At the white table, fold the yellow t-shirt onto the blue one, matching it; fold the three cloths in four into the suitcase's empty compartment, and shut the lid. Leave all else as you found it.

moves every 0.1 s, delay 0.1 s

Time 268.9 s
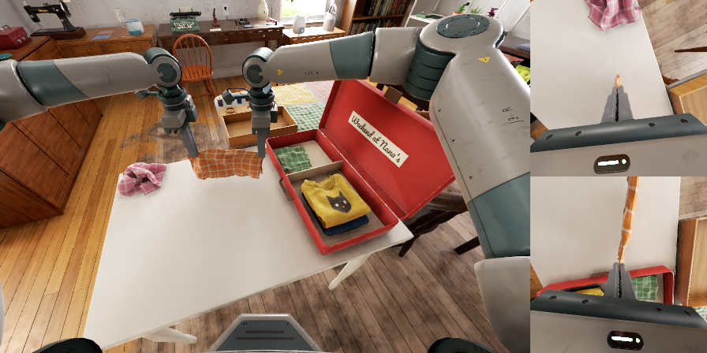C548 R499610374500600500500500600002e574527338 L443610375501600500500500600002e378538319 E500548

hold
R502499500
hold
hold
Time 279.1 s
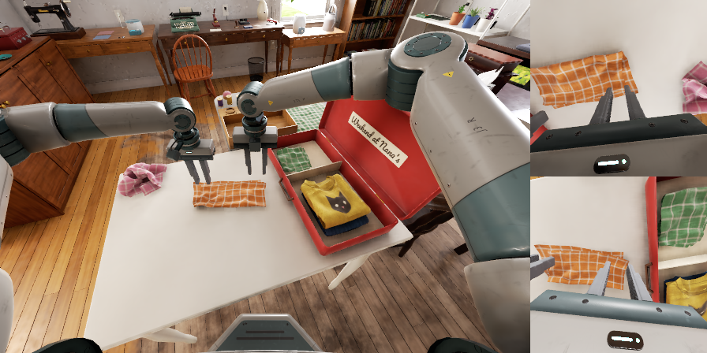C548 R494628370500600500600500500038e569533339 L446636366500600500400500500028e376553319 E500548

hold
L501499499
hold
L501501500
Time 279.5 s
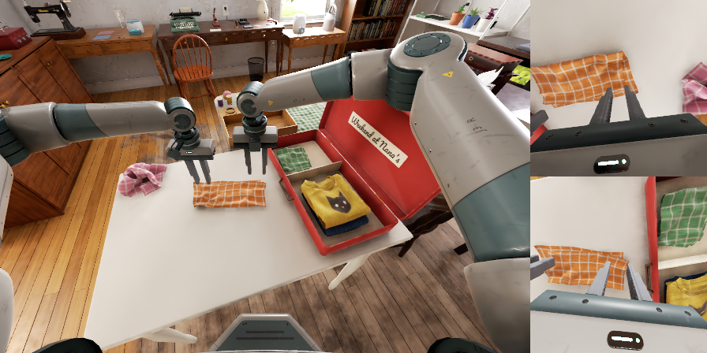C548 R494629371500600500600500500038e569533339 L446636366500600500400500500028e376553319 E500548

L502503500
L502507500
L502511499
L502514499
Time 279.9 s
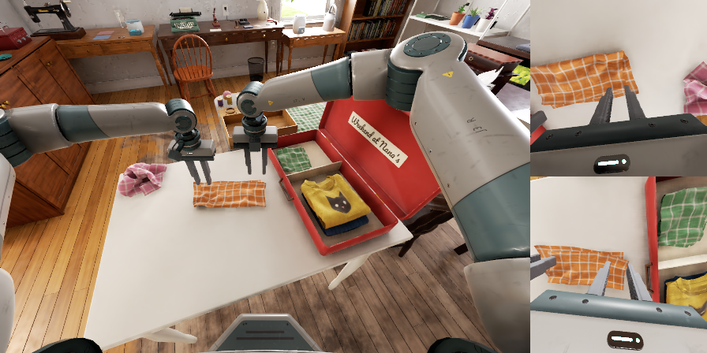C548 R494629371500600500600500500038e569533339 L446638366500600500400500500028e377554320 E500548

L502516500
L502516500
L502515500
L502512500e504504503
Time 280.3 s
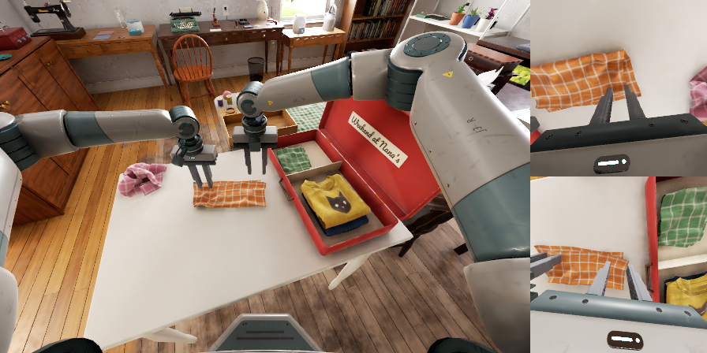C548 R494629371500600500600500500038e569533339 L447643366500600500400500500028e378556320 E500548

Re498499500 L502509499e503503504
hold
L501501499500500500497
L501500499500500500509
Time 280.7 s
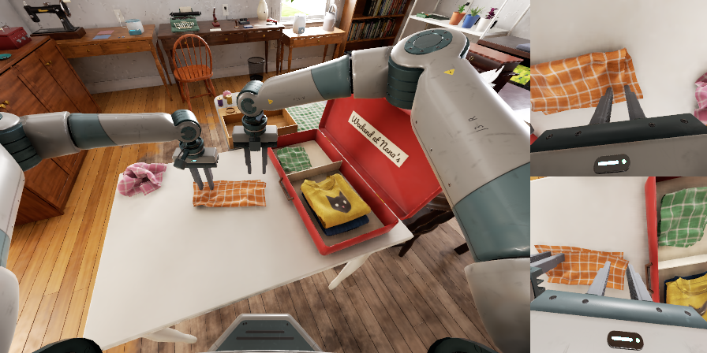C548 R494628371500600500600500500038e568532339 L447645366500600500400500500028e378557321 E500548

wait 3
L500500499
hold
hold
L502500499
L503500499500500500493
L504500499
L505500499500500500495
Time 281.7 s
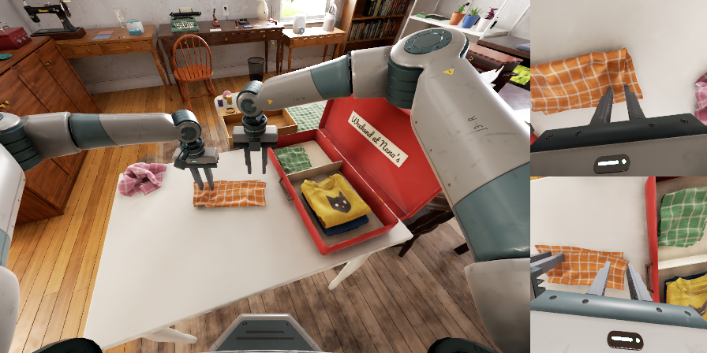C548 R494628371500600500600500500038e568532339 L448645366500600500400500500020e379557321 E500548

L505500499
L506500499500500500494
L506500499
L506500499500500500497
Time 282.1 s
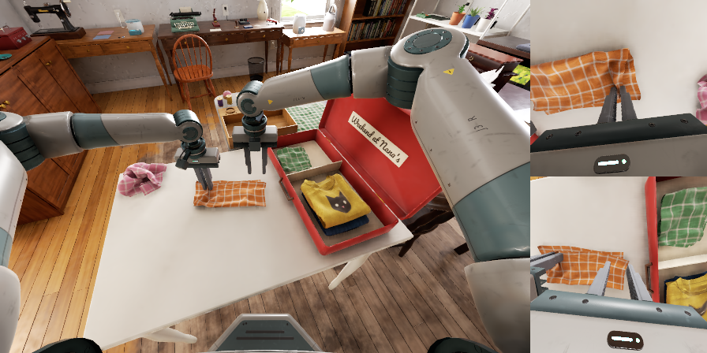C548 R494628371500600500600500500038e568532339 L449645366500600500400500500010e379557321 E500548

L505500499
L505500499500500500504
hold
L503500499500500500497
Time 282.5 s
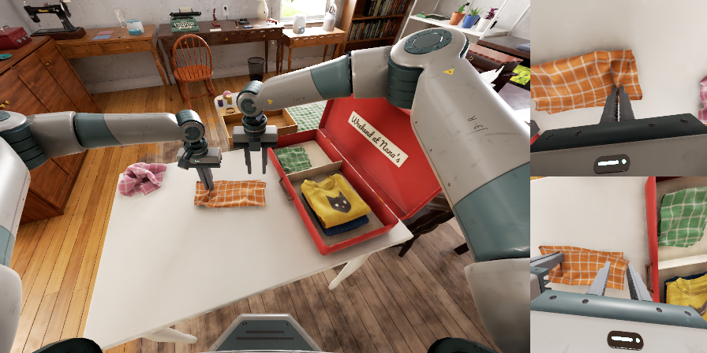C548 R494628371500600500600500500038e568532339 L450645366500600500400500500006e380557322 E500548

hold
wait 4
L500498498
L499496498
L497493499
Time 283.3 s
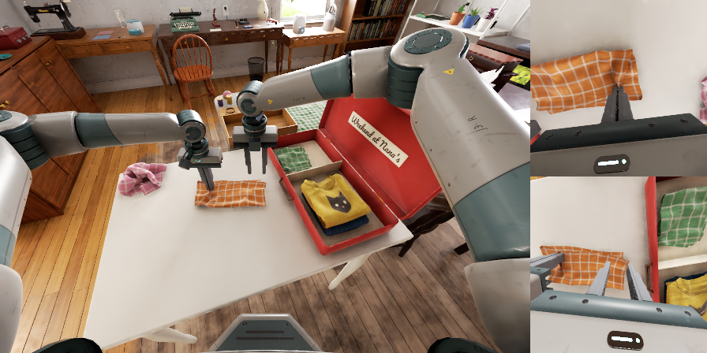C548 R494628371500600500600500500038e568532339 L451645366500600500400500500002e381557322 E500548

L495490499
L493491499
L490494499
L489498500
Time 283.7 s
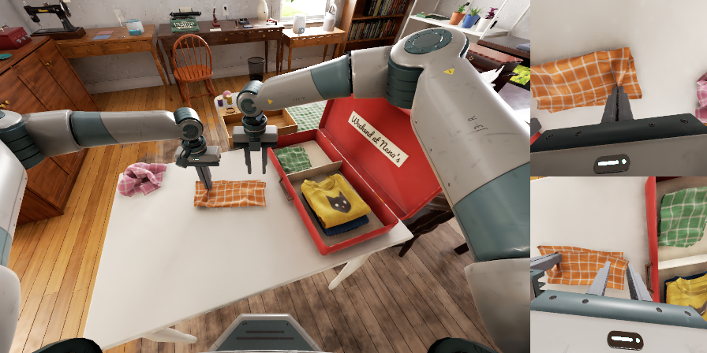C548 R494628371500600500600500500038e568532339 L449643366500600500400500500002e379556321 E500548

L488500500
L490501500
L492501500
L495501499
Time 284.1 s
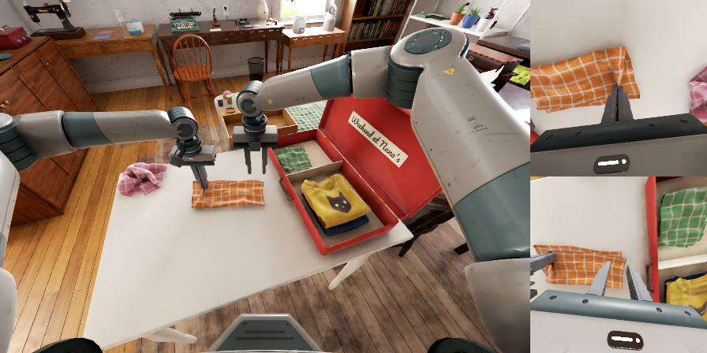C548 R494628371500600500600500500038e568532339 L445643366501600500400501500002e376556319 E500548

hold
hold
hold
hold
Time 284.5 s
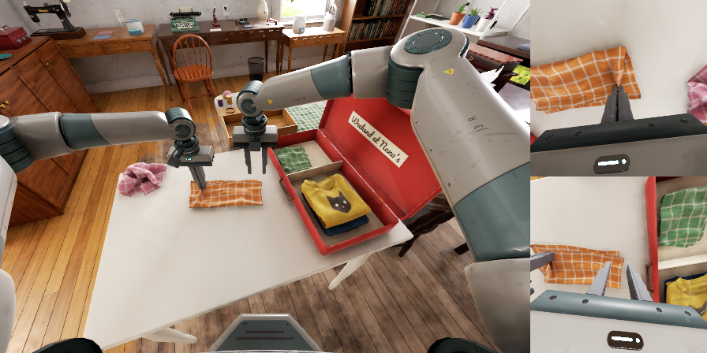C548 R494628371500600500600500500038e568532339 L444644366500600500400500500002e376556319 E500548

L500499500500500500510
L500499500500500500509
L499500500
L497500500500500500509
L495500499
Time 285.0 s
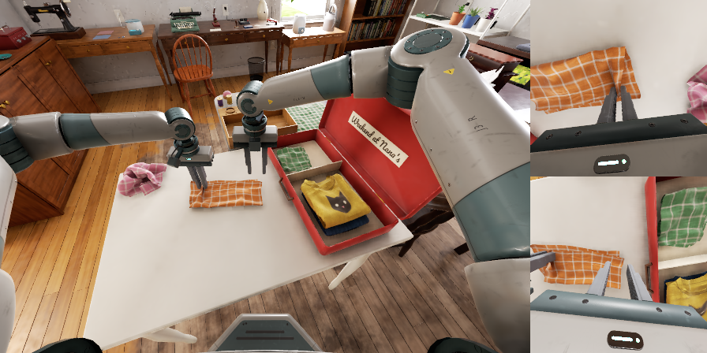C548 R494628371500600500600500500038e568532339 L443644367501600500400501500016e376556318 E500548

L493499499500500501510
L492497498
L491495497
L494491497
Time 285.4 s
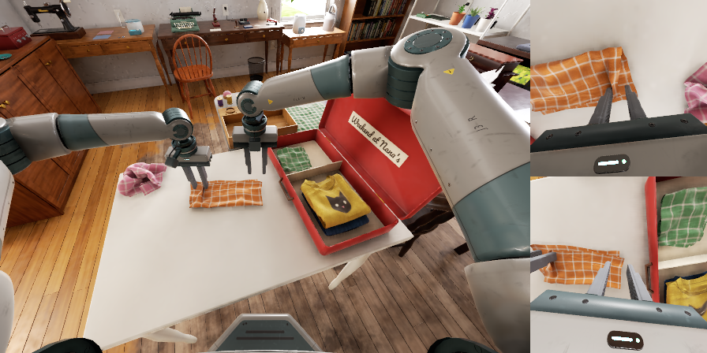C548 R494628371500600500600500500038e568532339 L441644367500600500400500500030e375556318 E500548

L498487496500500500503
L501483495
L503482494
Re499504501 L504484493e500490500
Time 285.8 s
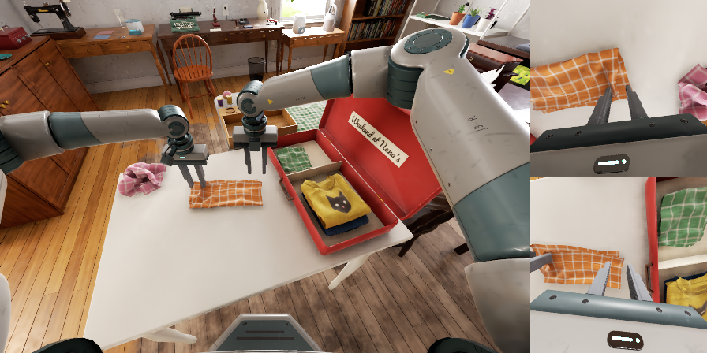C548 R494628371500600500600500500038e568532339 L440641366500600500400500500033e373555316 E500548

L504487494500500500500
L504491496
hold
L501497498
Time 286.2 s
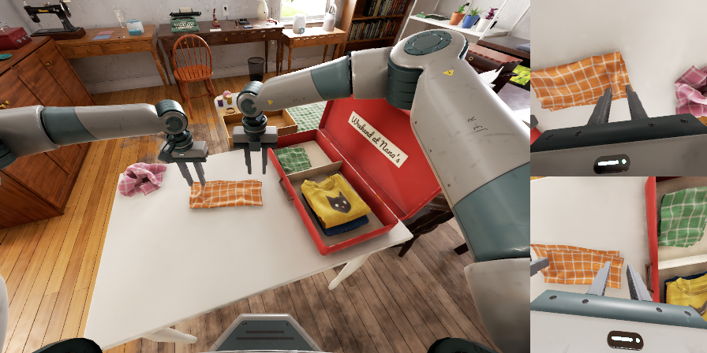C548 R494628371500600500600500500038e568533339 L441637364500600500400500500033e373552316 E500548

hold
hold
hold
R496499500500500500503 L504497494501499500503
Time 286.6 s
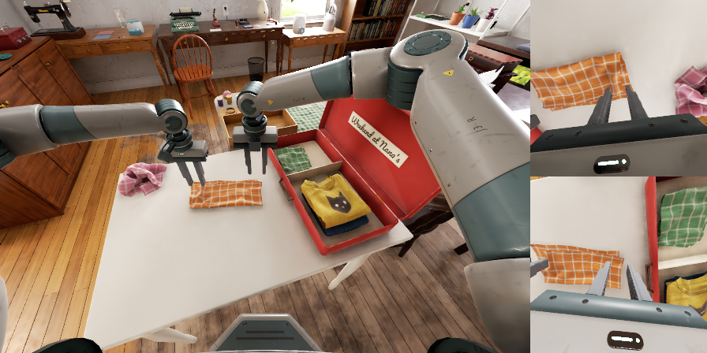C548 R494628371500600500600500500038e569533339 L441636364500600500400500500033e373552316 E500548

R490500502499499500504 L508495489502499500506
R481502503498498500500 L514493481503498500500
R473503504497497501503 L520492475503497500504
R465506503496495501500 L527492471504496500500
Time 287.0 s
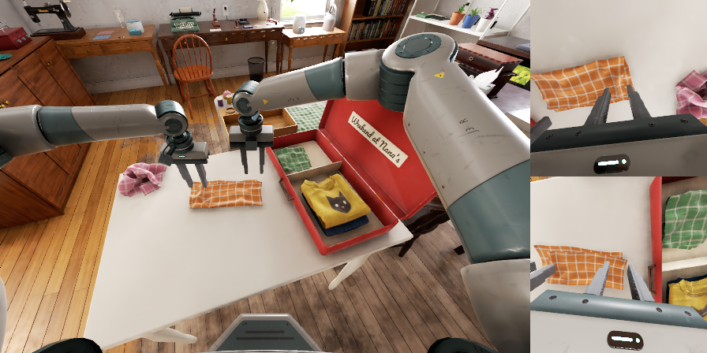C548 R491629372501600499600500502045e566534340 L443635360500600502400500498043e372552316 E500548

R461507502495495501503 L533493471505495500504
R459510500496494500500 L537496473504494500500
R458511497497494500500 L540500478503494500503e524501519
R460512495498494500500 L541503484502494500500
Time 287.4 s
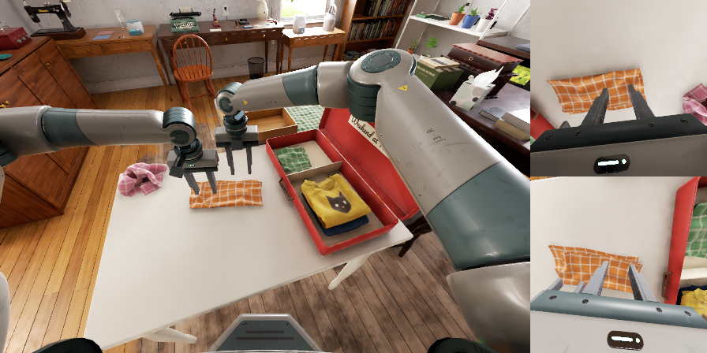C548 R477632372501600493600500508048e550541340 L455634351500600507400500492050e376551319 E500548

R464512494499494500504 L540506489501494500500
R472510494499495500500 L534506494501495500500
R480508494500496500500 L527506497501496500500
R488505495 L517504498
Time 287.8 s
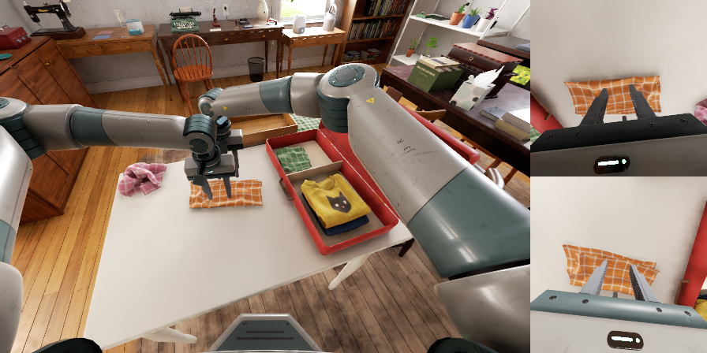C548 R467635371501600491599500513052e541545339 L465635349499600508401500487050e384552324 E500548

L510502498500499500503
hold
L502499499
hold
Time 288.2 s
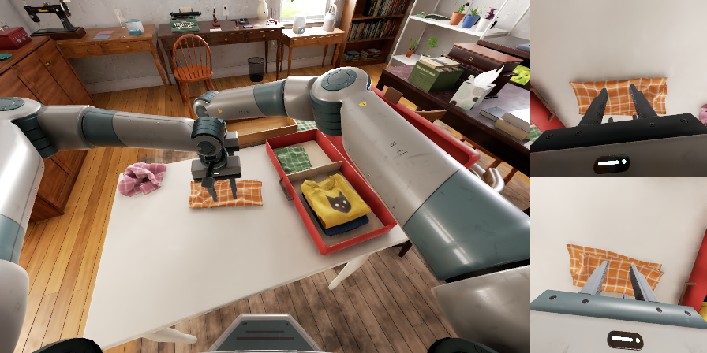C548 R465636370501600492599500515052e538546338 L468636349499600508401500485053e387553327 E500548

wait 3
R501500499 L501501499
R501503500500501500500 L501503499501501500500
R501507500500502500500 L501507499501502500500
R501510500500503500500 L501510499501504500500
R501513500501504500500 L501513499500504500500
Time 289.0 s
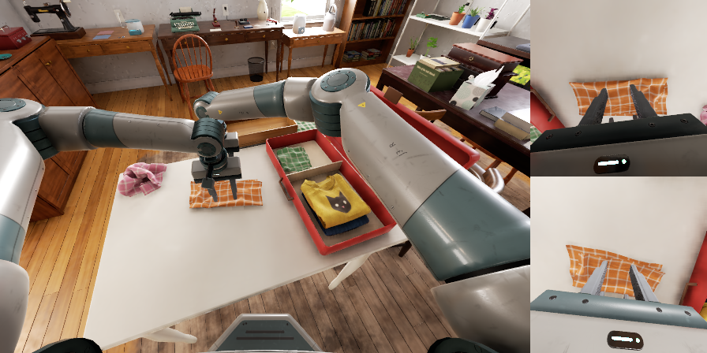C548 R465637371501600492599500514052e537547338 L468637349499600509401500486053e387554327 E500548

R501515500501505500500 L502515499500505500500
R501515500501505500500 L502515499500505500500
R501514500501505500500 L502514499501505500500
R501511500 L501511499
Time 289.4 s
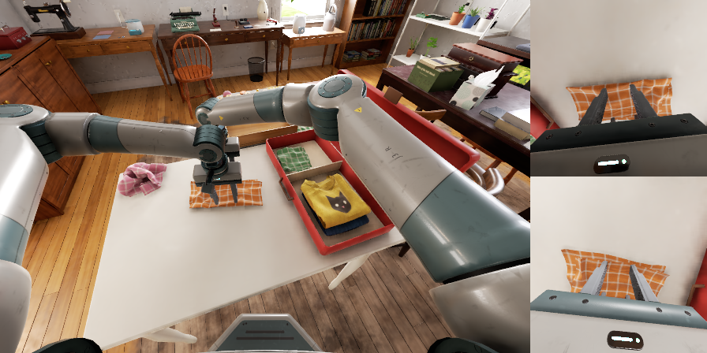C548 R465643371501600492600500509052e537550338 L468642349500600509400500492053e388558326 E500548

R501508499501503500500 L501508499501503501497
R501505499
L501502499500501500500
L501501499500500500500
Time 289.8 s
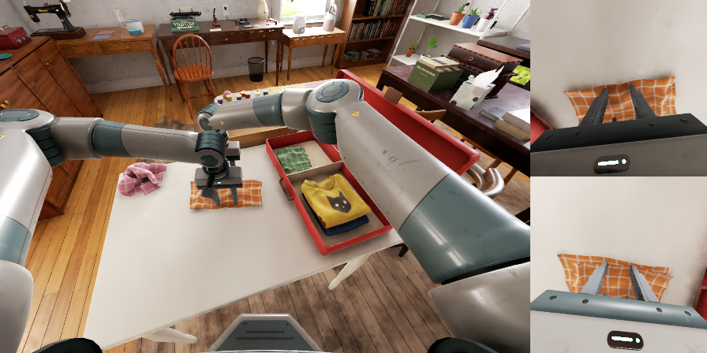C548 R465645371501600493600500506052e537551338 L469645349500600510400500495050e388559327 E500548

hold
hold
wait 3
R502501499500500500492 L502500500500500500495
R503501499
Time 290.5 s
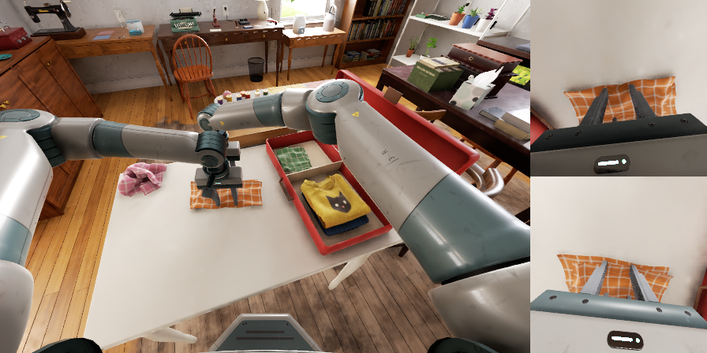C548 R465645371501600493600500505052e537551339 L468645349500600510400500495050e388559327 E500548

R503501499500500500495 L503500500500500500492
R503501499 L503500499
R503501499500500500494 L503500499500500500495
R504501499 L503500499
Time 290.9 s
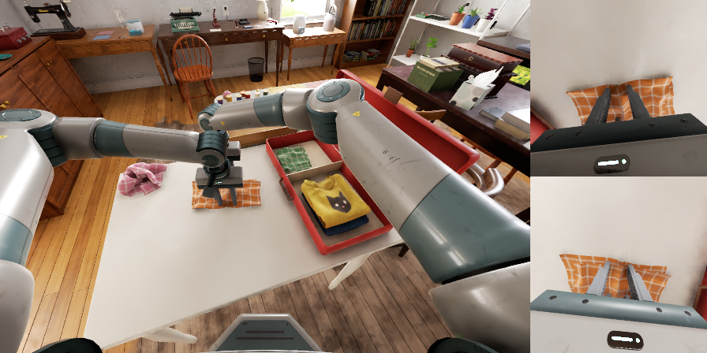C548 R465645371501600493600500505034e537551339 L469645349499600510400500495034e389559327 E500548

R504501499500500500494 L503501499500500500494
hold
R503501499500500501495 L503500499500500500494
R503501499
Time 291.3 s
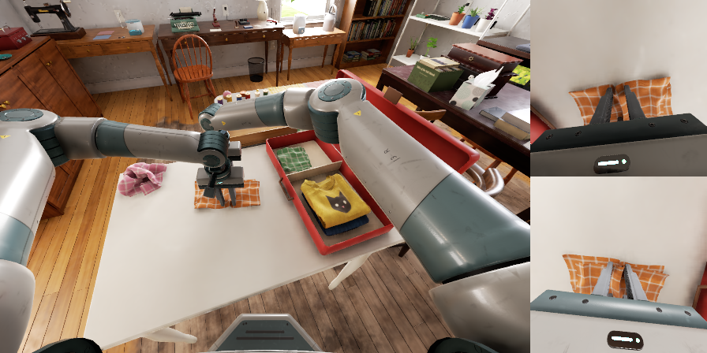C548 R466645371501600493600500505027e538551339 L470645349499600510400500495028e389559327 E500548

R503501499500500500493 L503500499500499500494e503498502
R504501499
R503501499500500500495 L502500499500500500494
R504501499 L503500499
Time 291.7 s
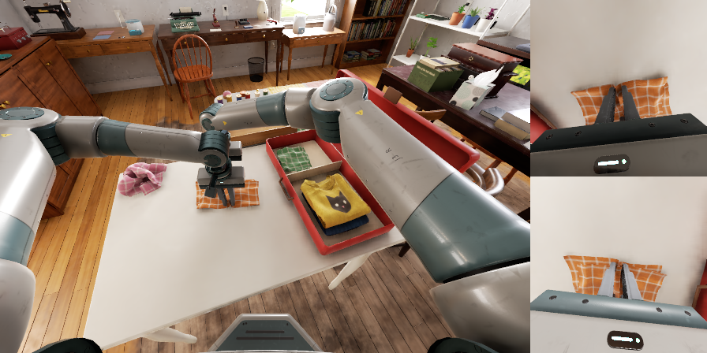C548 R466645371501600494600500505016e538551339 L470645349499600510400500494016e390558328 E500548

R503501499499500500496 L503500500500500500496
R504501499
L503500500500500500503
hold
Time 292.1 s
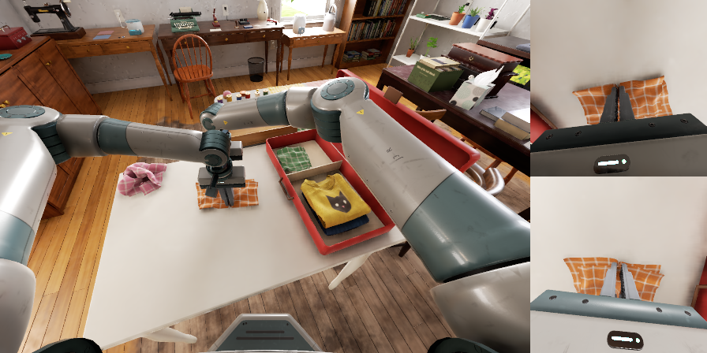C548 R467645371501600493600500505010e539551339 L471645349499600510400500495005e390558328 E500548

R503501499500500500497
L502500499500500500497
R502501499500500500495
hold
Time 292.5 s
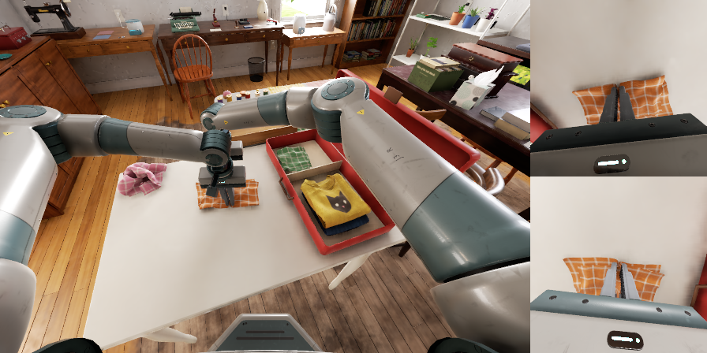C548 R467645371501600493600500505010e539551339 L471645349499600510400500495003e391558328 E500548

R501501500500500500495
R501501499500500500495
L501500499500500500490
hold
hold
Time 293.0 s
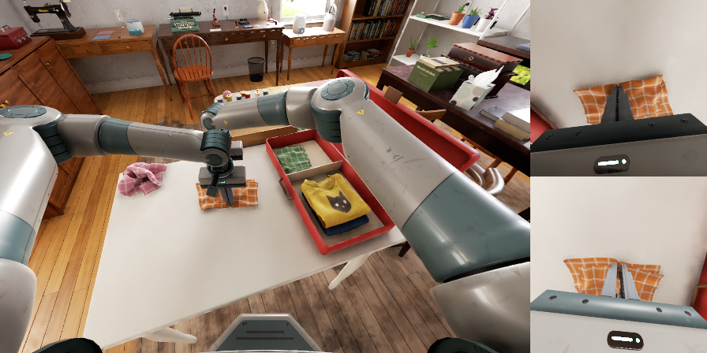C548 R467645371501600493600499505009e539551339 L471645349499600510400500494003e391558328 E500548

hold
R501497499 L501497499
R501493499 L501493499
R501486500e501491500 L501486499e500499500
R502480499e501487500 L501479498e498488500
R502474499 L501474498
R502470499 L500470498
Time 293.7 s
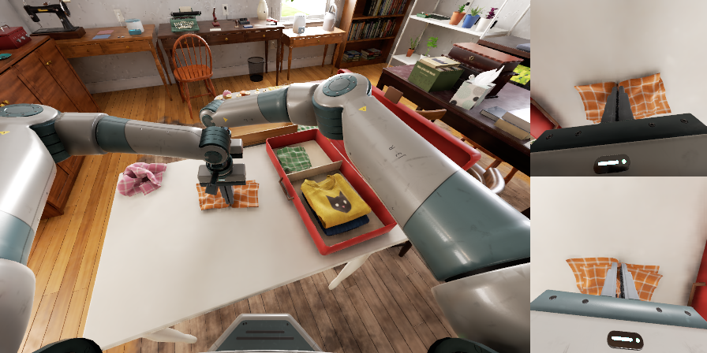C548 R468641371501600493600500505009e540547339 L471641349499600510400500495003e390555328 E500548

R502468499499499500500 L499469499
R502467499 L498467499
R503467499498499500500 L498467498
R504466499498500500500 L498467498
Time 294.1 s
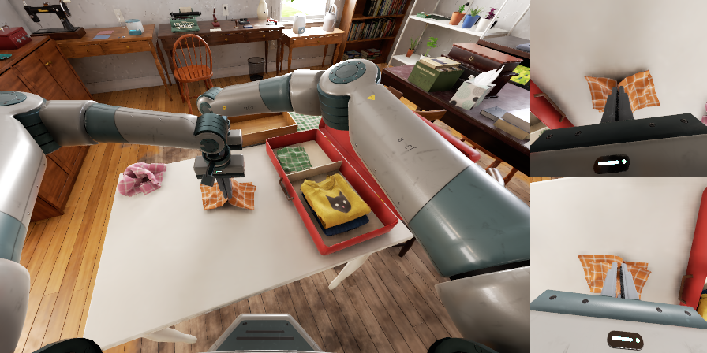C548 R468632371501600492600500506009e541541339 L470631349499600510400500495003e389549327 E500548

R505466500498501500500 L499467499500501500500
R505467501499502500500 L500468501500502500500
R505467503499503500500 L501468502500503500500
R506468504499504500500 L502468504500503500500e502480499
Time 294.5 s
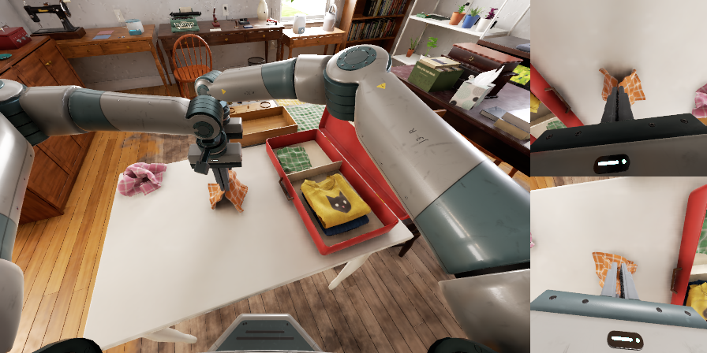C548 R469623371501600491600500505009e542537339 L470622349500600510400500495003e388545327 E500548

R506470505499504500500 L502470505501504500500
R506473506500504500500 L503474505
R505479505500503500500 L503479505501503500500
R504484504 L503484504
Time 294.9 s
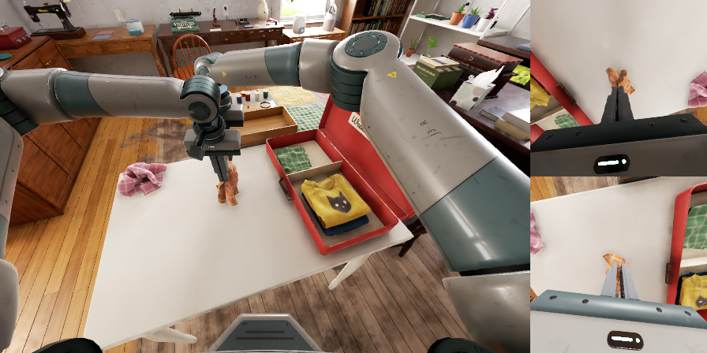C548 R470612373500599490600500500009e543531338 L470613351500599510400500499003e388538326 E500548

R503489502500501500500 L502489502500502500500
hold
hold
hold
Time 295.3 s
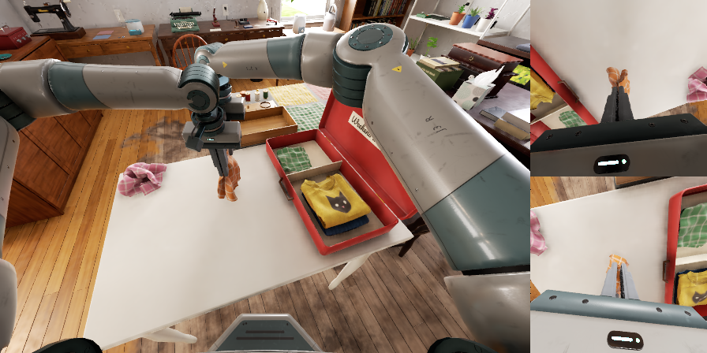C548 R471609374500599489600500499009e543530338 L471609352501599510400500501003e388537326 E500548

hold
hold
hold
hold
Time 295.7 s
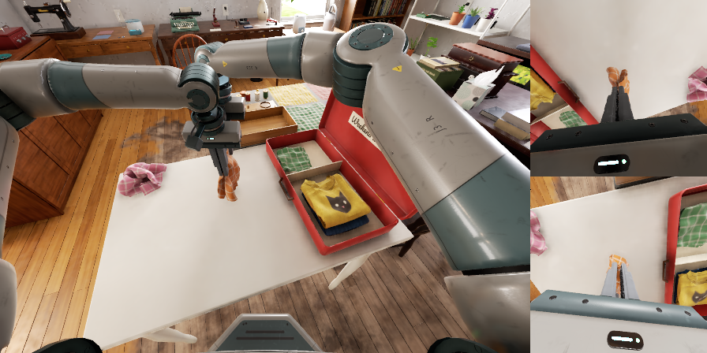C548 R471609374500599489600500499009e543530338 L471609352501599510400500501003e388537326 E500548

R502499499500502501500 L499498499500502500500
R502499499500505501500 L498497500500504500500
R503499499499509501500 L496495500501508500500
R504498498498512501500 L494493501501511500500
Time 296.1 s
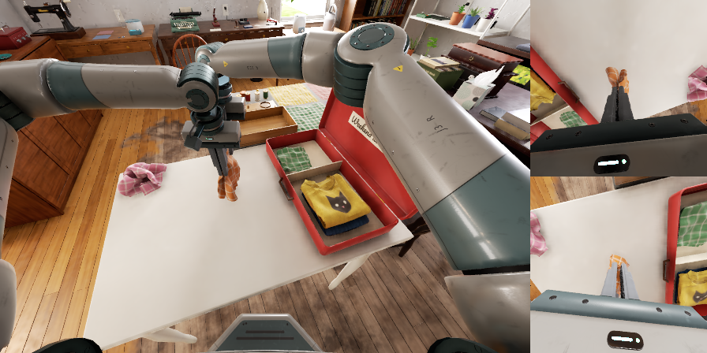C548 R471609374499599489600500496009e544530338 L470609352501599510400501504003e387537325 E500548

R505498498497515501500 L492492501501515500500
R505498497497517501500 L490490502501517500500
R505498497497518501500 L490490502501519500500
R505498496497519501500 L490489502501519500500
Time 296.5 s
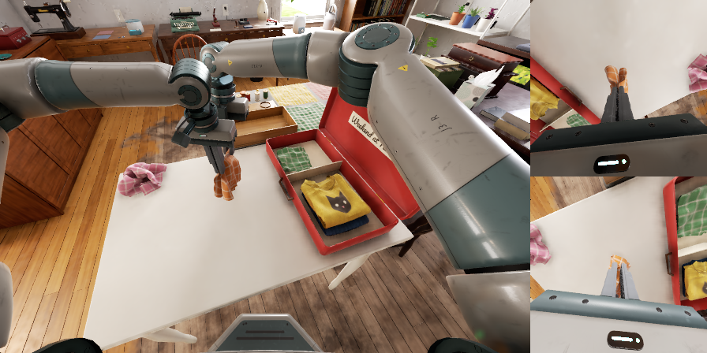C548 R472609374496599487598501480009e547530338 L467607353503599511402501520003e383536323 E500548

R504497496497519501500 L490490502501520500500
R504498496497519501500 L490490502501520500500
R503498496497519501500 L491490502501520500500
R503498495497520501500 L491489503502519500500
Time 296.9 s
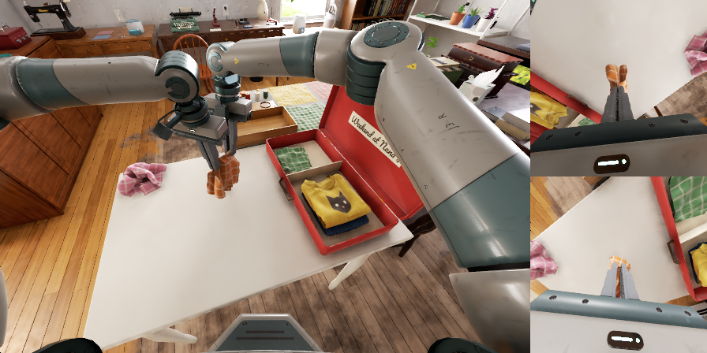C548 R473609373493599485593501463008e550530338 L464604354505599511407501538003e380536321 E500548

R503498495497520501500 L492489503502519500500e490497492
R503498495497520502500 L493489503502519500500
R503498494497519503500 L494490503501519500500
R502498494496519504500 L494490503501519500500
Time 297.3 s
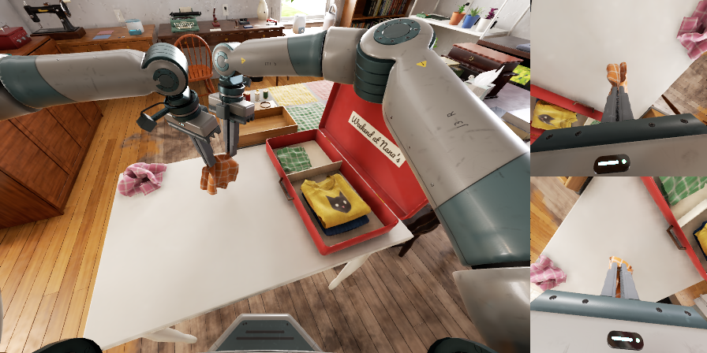C548 R474608372487598483581500441008e555528339 L461601355508599512419500559003e376535318 E500548

R501498494496518505500 L494490503500519499500
R500498494496518505500 L494489504501519499500
R499499492496518505500 L494489503501519499500
R499499492496519505500 L494489503501519499500
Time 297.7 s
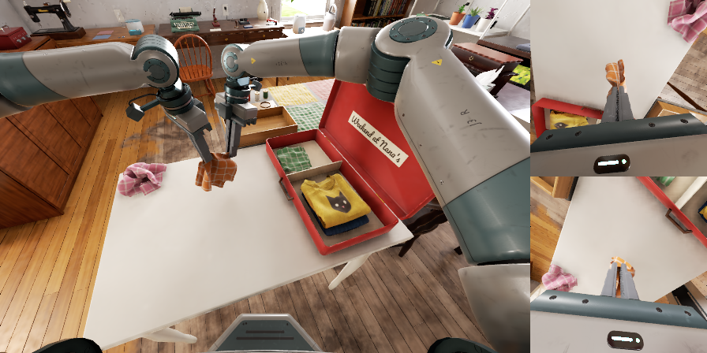C548 R474608370479596483567501426008e561528339 L459598357511599510433500574003e374536316 E500548

R499499491497519506500e519496499 L495490503501519500500
R499499491497519506500e518496499 L495490504501519500500
R498499491497518506500 L495489504501518499500
R498500490496518505500 L495489504501518499500
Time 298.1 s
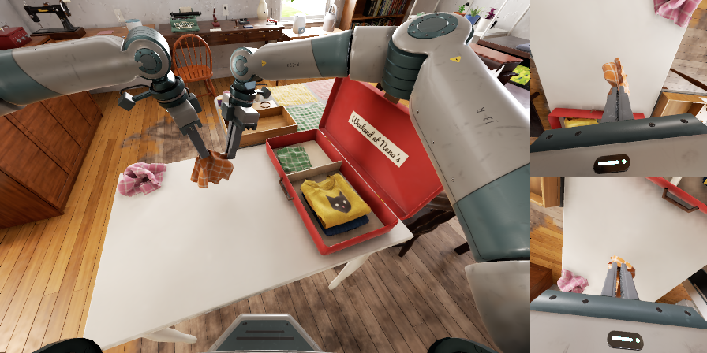C548 R473607368470594484550502414008e567526338 L457595358514599508450500586003e372536315 E500548

R497500490496517505500 L496490503500517499500
R497500491497515504500 L497491503500516500500
R498500493498512504500 L498492503500513500500
R499500494498509503500 L499493502501510500500
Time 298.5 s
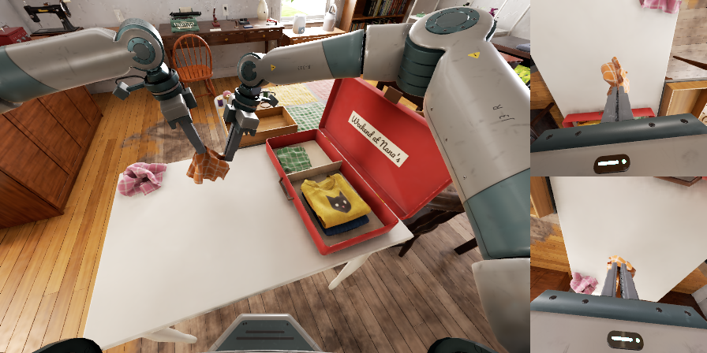C548 R471607365463592486535501406008e571525338 L456593359516599506464500593003e372537314 E500548

R501500496499506501500
hold
R501501498
hold
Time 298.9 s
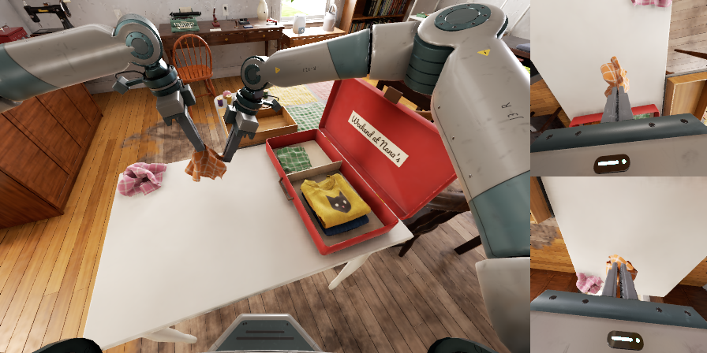C548 R471607364459591488527500404007e573524337 L455592360517598505473500596003e372537314 E500548

hold
hold
hold
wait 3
L501497499500500500510
